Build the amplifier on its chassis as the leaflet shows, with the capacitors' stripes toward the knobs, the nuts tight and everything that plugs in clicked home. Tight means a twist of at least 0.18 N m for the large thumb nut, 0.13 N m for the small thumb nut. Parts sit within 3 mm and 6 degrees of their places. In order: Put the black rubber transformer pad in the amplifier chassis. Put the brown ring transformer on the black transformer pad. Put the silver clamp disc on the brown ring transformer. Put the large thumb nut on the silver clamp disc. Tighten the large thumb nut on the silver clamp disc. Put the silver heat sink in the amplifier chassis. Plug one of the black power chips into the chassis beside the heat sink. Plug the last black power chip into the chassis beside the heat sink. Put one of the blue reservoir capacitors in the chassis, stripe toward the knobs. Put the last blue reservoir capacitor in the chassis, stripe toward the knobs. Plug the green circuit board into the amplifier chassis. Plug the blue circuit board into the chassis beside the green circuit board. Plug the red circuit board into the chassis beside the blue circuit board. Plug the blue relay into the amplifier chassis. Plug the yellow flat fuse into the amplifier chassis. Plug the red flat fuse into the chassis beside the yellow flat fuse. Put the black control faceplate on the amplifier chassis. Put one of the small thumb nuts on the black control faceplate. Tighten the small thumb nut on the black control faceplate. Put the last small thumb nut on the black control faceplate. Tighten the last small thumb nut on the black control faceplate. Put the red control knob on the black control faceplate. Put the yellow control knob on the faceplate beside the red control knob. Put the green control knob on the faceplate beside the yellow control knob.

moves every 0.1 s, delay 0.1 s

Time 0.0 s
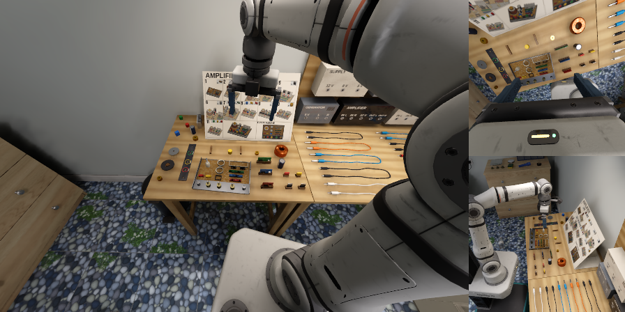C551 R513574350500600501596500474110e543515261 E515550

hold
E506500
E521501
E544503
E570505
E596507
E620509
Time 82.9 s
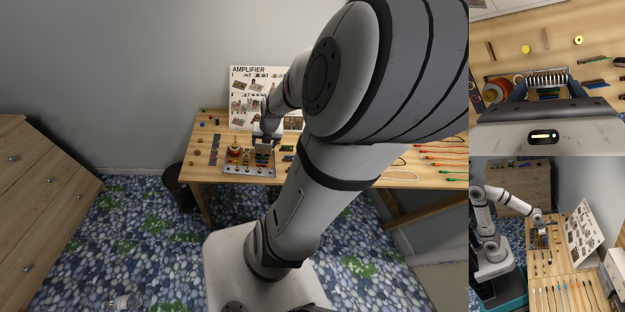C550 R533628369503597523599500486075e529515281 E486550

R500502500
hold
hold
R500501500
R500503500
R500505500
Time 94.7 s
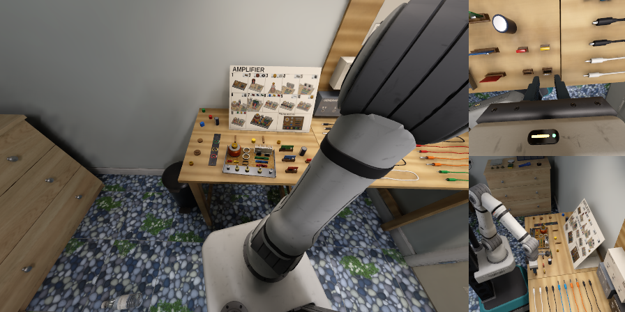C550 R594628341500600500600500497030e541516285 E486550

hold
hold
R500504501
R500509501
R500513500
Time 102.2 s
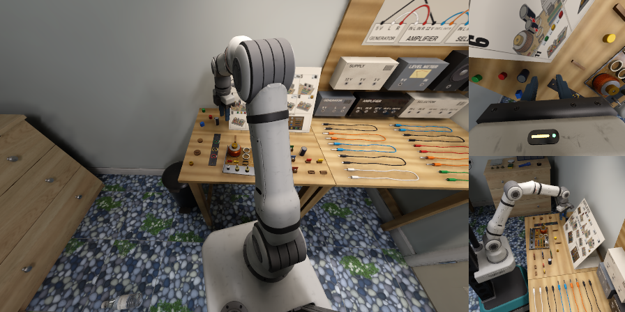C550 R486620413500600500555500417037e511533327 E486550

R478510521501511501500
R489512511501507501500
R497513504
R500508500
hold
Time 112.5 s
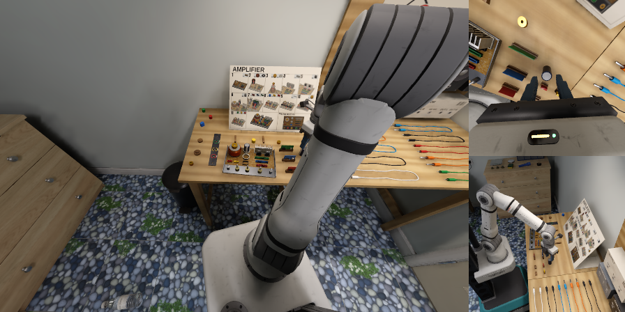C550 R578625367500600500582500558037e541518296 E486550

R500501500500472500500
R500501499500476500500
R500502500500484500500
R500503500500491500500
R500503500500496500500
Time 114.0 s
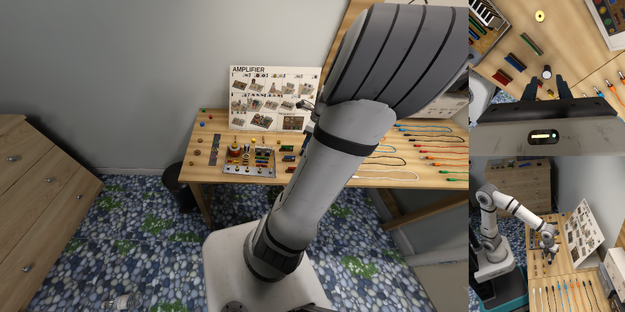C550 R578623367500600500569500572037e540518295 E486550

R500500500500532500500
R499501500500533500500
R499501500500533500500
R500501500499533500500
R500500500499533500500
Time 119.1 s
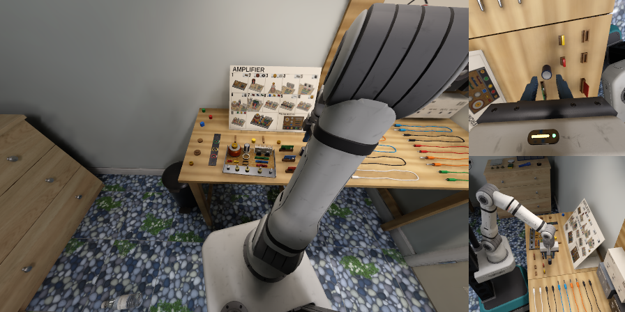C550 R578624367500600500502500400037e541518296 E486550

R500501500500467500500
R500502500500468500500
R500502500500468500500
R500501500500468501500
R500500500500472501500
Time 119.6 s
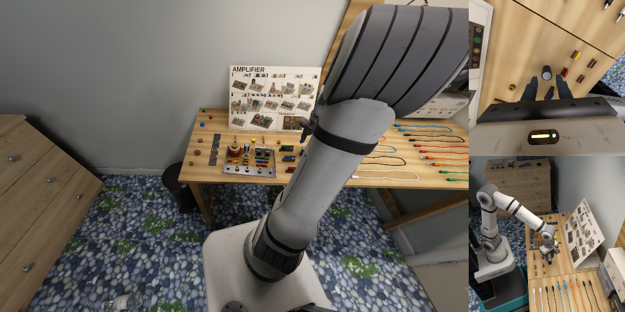C550 R578625367501600500558500419037e541518296 E486550

R500501500500477500500
R500502500500484500500
R500503500500490500500
R500503500
hold
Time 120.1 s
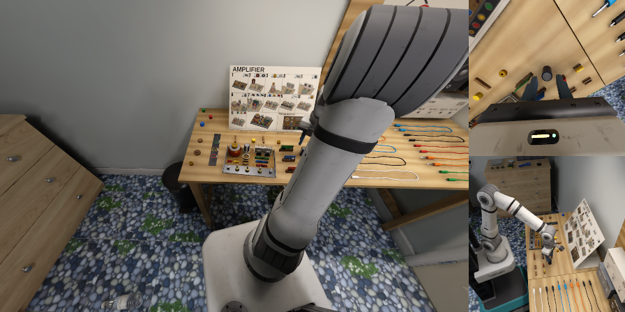C550 R578626367500600500580500441037e541519296 E486550

hold
hold
R500500500500502500500
R500501500500503500500
R500502500500506500500
R501504500500508500500
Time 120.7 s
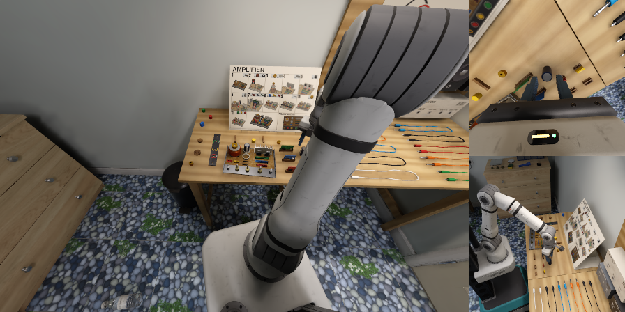C550 R578627367500600500579500439037e541519297 E486550

R501506500500509500500
R500508500500509500500
R500512500500506500500
R500515500500503500492
R500513500
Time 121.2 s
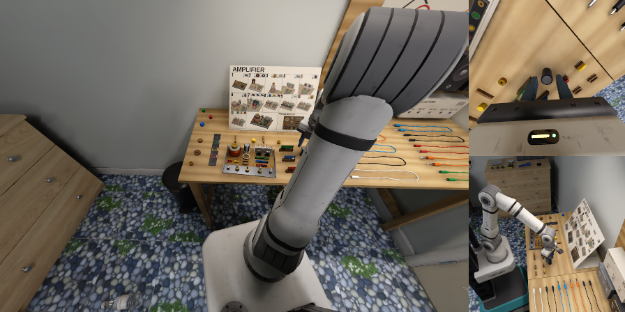C550 R578630367500600500570500429037e542519299 E486550

R500507500
R500503500
hold
hold
R500500500500500500485
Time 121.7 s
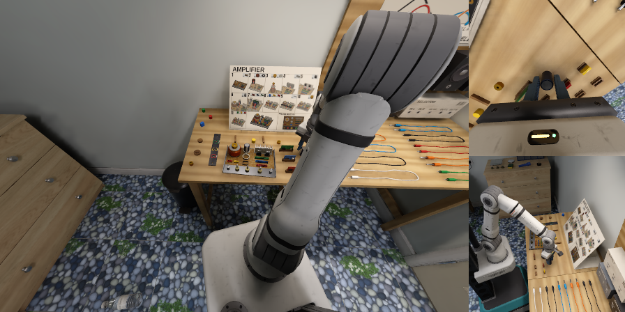C550 R578634367500600500570500428029e543520301 E486550

hold
hold
hold
hold
hold
R500493500
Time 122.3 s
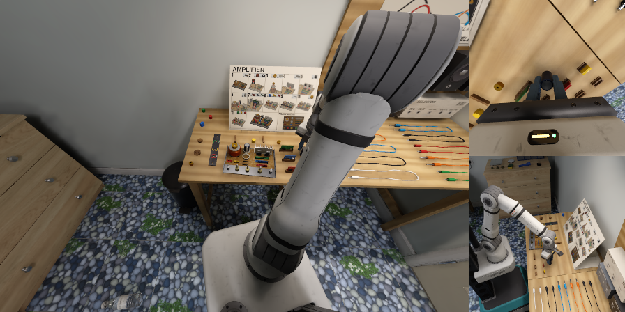C550 R578634367500600500570500428023e543520301 E486550

R499485500500499500500
R493475499501492500500
R484470499500485500500
R470473497500478500500
R457480496500475500500
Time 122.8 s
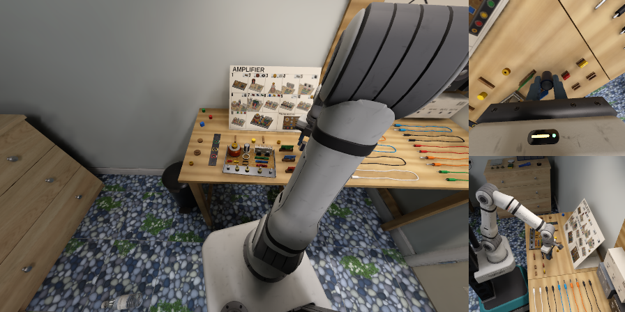C550 R574623367500600500579500439023e540518295 E486550

R450487495500473500500
R447492495500473500500
R447497494499473501500
R446499494499473501500
R447500495500472501500
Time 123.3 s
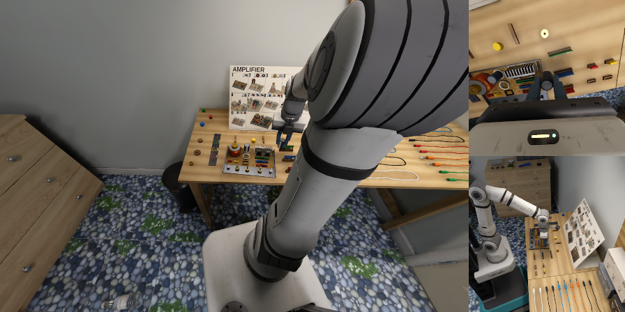C550 R547618364501600500599499484023e531515284 E486550

R447501495500472501500
R447504495500473501500
R449509495500474501500
R458515496500477501500
R469519497500480501500
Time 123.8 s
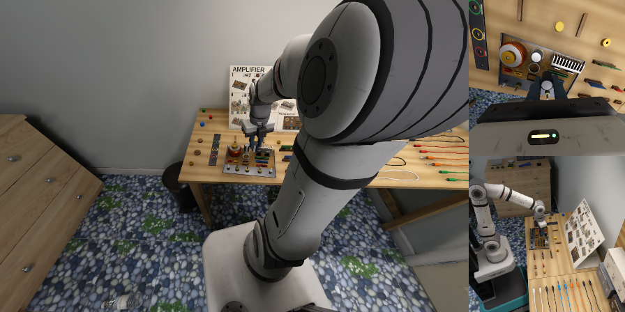C550 R520621362501600500595499533023e528515281 E486550

R483518499499487501500
R493514500500493500500
R499507500
hold
R500500500
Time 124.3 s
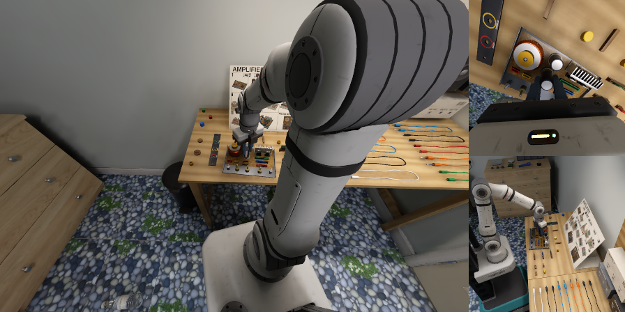C550 R513628361501600500588499548023e526516285 E486550

hold
hold
hold
R500502500
R500505500
R500508500
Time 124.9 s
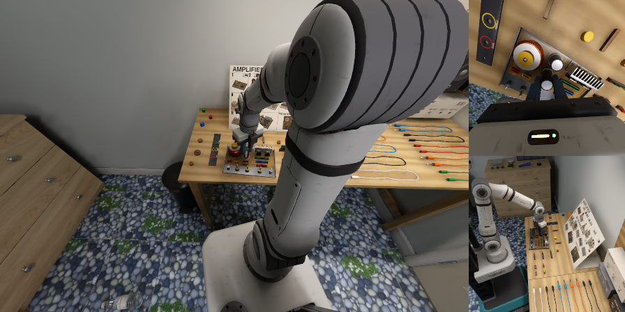C550 R513628361501600500588499548023e526516286 E486550

R500509500
R500507500
R500504500
hold
hold
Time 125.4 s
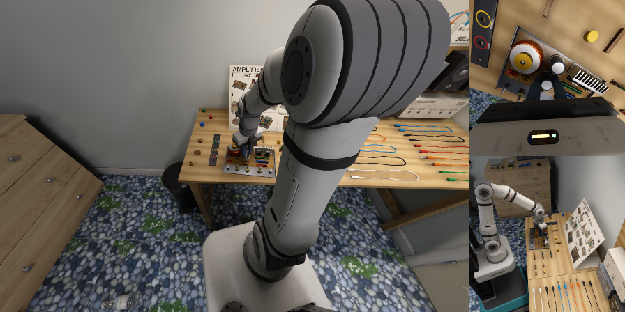C550 R513632361501600500588499548023e525516288 E486550

R500500500
hold
R500500500500500500515
R500500500500500500511
hold
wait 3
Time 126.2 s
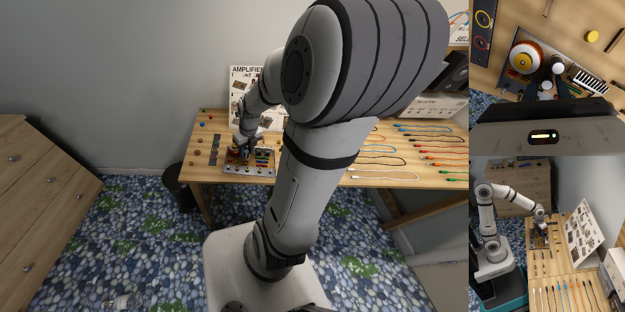C550 R513632361501600500588499548034e525516288 E486550

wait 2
R500493500
R500485500
R500478500
R503476500500501500500
R513481503499505500500
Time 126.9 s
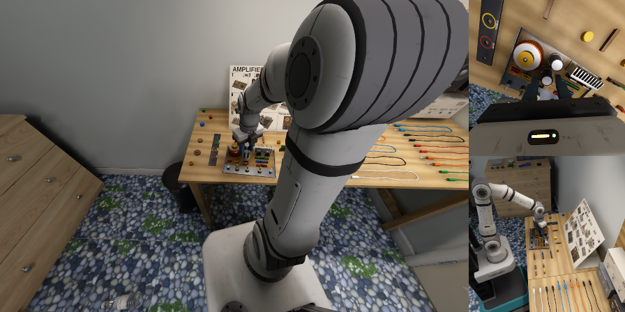C550 R513627361501600500588499548034e526515285 E486550

R526487507500509500534
R540494510500512500500
R548497511500515500500
R552500513500516500500
R553501513500516500500
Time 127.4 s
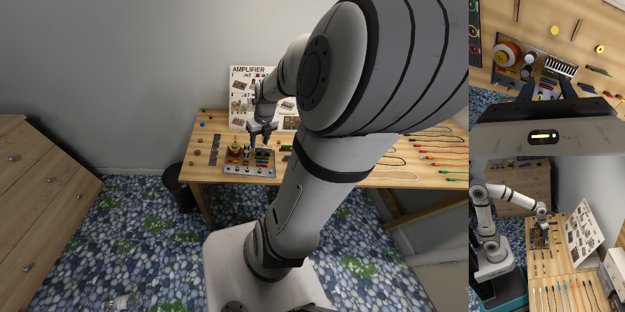C550 R529620365500600500595500532054e528515284 E486550

R554501513500516499500
R552503512500515499500
R545507511500514499500
R536511509500512499500
R521514506500508499500
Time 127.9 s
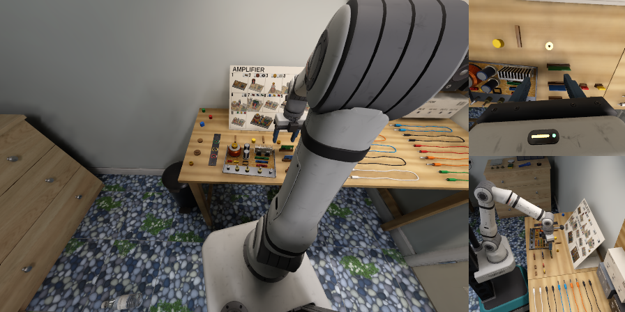C550 R557622372500600500600500502068e535518295 E486550

R509513502
R502507500
hold
R499500500500501500500
hold
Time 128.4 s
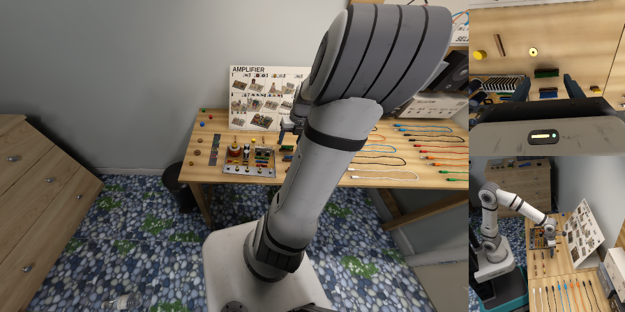C550 R561627373500600500600500498068e537518297 E486550

R500500500
hold
R500504500
R500509500
R500515500
R500516500500500500492
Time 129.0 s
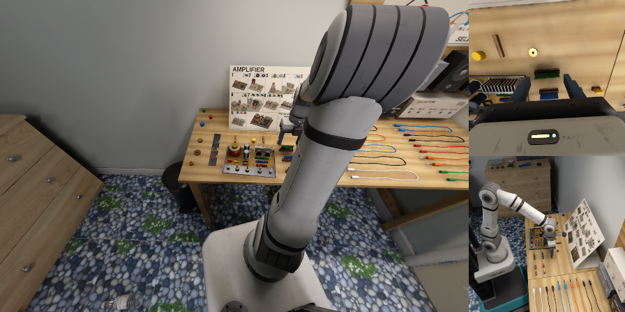C550 R561629373500600500600500497068e537519298 E486550

R500513500
R500509500
hold
hold
R500500500501500500485
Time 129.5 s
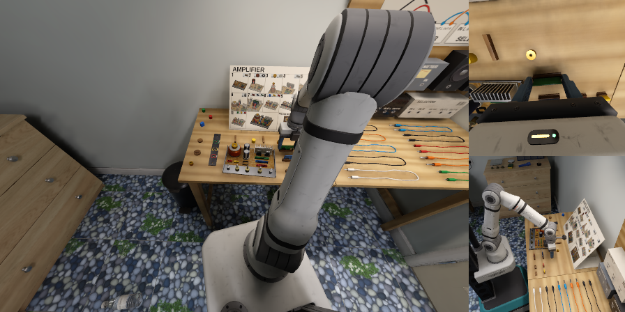C550 R561635373500600500600500497060e538520302 E486550

R500500500
hold
hold
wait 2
R500493500
R500484500
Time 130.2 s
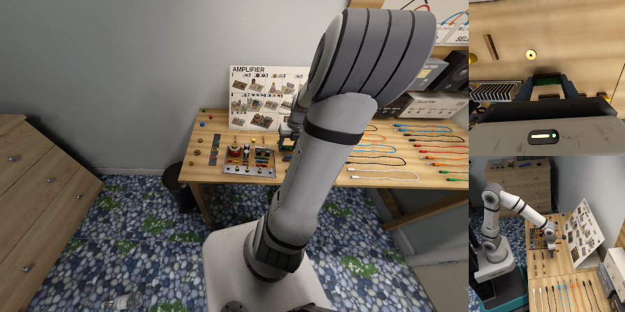C550 R561634373500600500600500497055e538520301 E486550

R499471499
R496464497499501500500
R485465493499502500500
R472473488499502500500
R460484483500502500500
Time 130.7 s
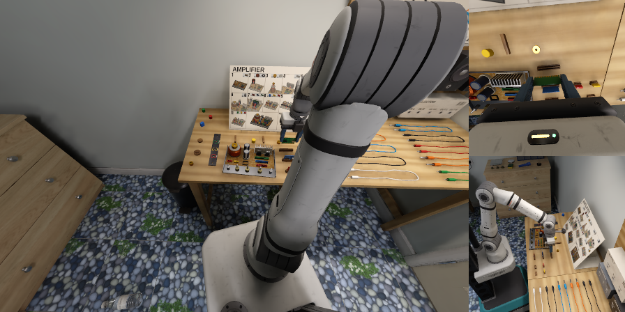C550 R559620371500600500600500495055e534517293 E486550

R454494480500503501500
R453505479500503501500
R457515481499503501500
R468524486499503501500
R481529492
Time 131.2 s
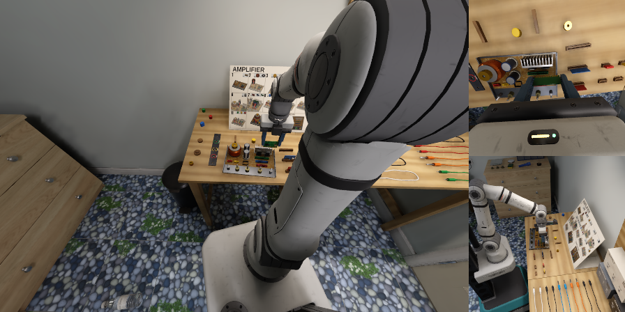C550 R536619362501600500600499490055e529515280 E486550

R492526497
R498517499500501500500
R500508500
hold
hold
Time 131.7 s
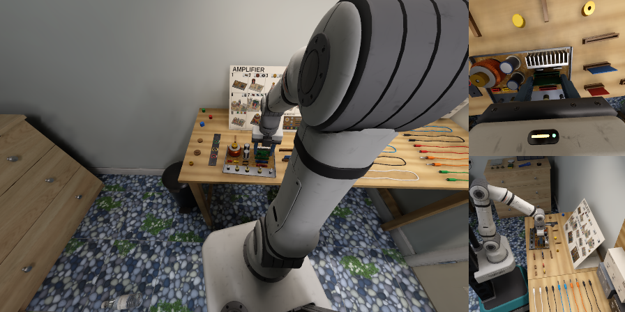C550 R531629360500600499599500488055e529515284 E486550

hold
R500502500
R500505500501500500500
R500508500
R500509500
R500508500
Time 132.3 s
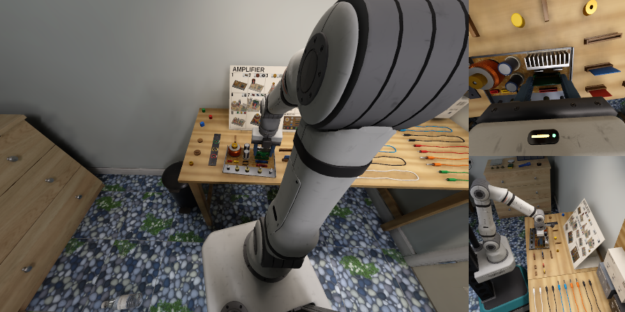C550 R531631360500600500599500488055e529516285 E486550

R500505500
hold
hold
R500501500
R500500500500500500514
R500500500500500500510
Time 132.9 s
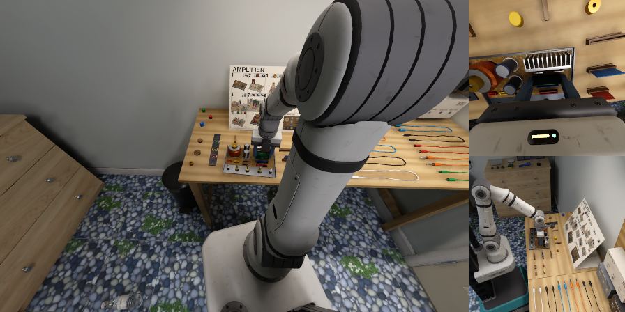C550 R531633360500600500599500488055e529516287 E486550

hold
hold
hold
hold
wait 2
R500492500
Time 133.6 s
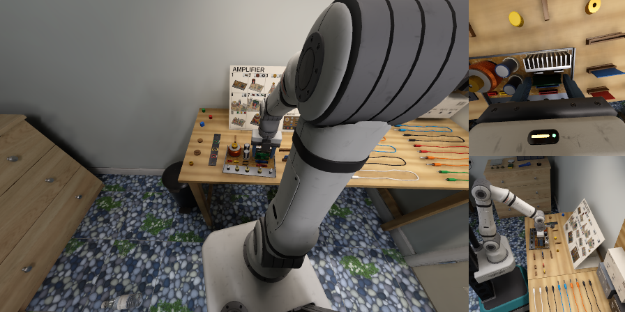C550 R531633360500600500599500488065e529516287 E486550

R500484500
R502477499
R506475500500499500500
R519479499500498500500
R534486498500497500495
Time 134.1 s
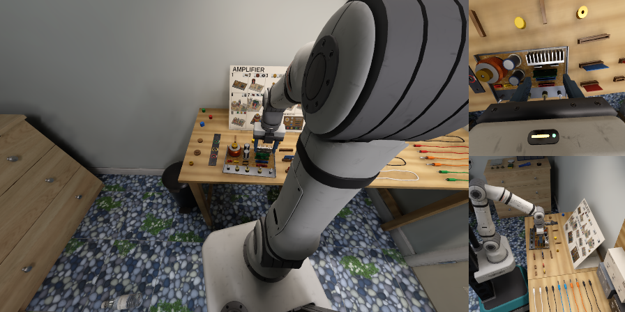C550 R533623360500600500599500489065e529515281 E486550

R546494497500496500500
R551499496500496500500
R548506496500496500500
R540511497500497499500
R524514499500498499500
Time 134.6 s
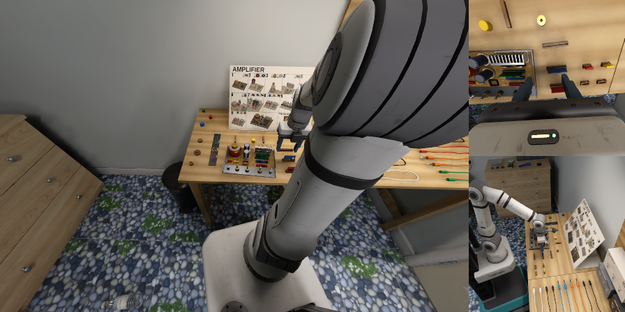C550 R556622358499600500600501495060e531515281 E486550

R510513500
R502508499
hold
R500500500
hold
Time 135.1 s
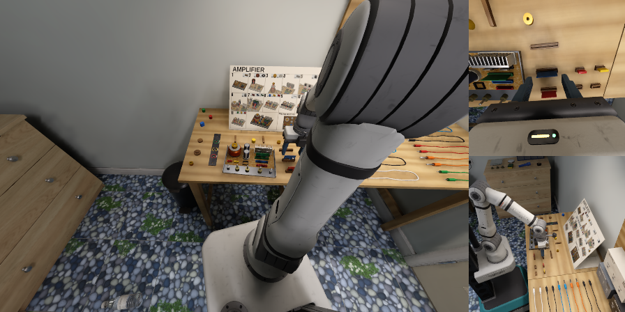C550 R561627357500600500600500497060e533516285 E486550

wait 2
R500505500
R500510500
R501514500
R501516500500500500492
R500514500
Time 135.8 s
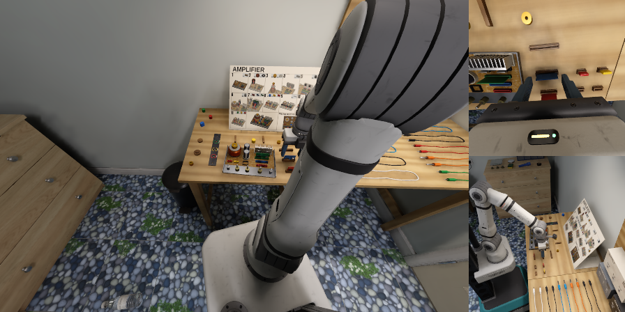C550 R561630358500600500600500497060e534516287 E486550

R500509500
R500503500
hold
hold
R500500500500500500485
hold
